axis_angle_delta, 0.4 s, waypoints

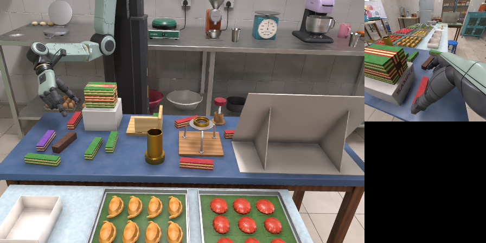R 544 -43 78, -6 57 -82, 99 11 0, 83, tips 19 -13 147, 20 125 148, 8 52 89, -13 48 80. Base. Camera 1570 512 602, -88 -8 -47, -11 99 3

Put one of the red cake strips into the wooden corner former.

position: -0.1 0.9 -4.9; gripper: 8.2; thumb: 0.0 0.1 0.0; index: 0.0 -0.1 0.0; middle: 0.0 0.0 0.0; ring: 0.0 0.0 0.0
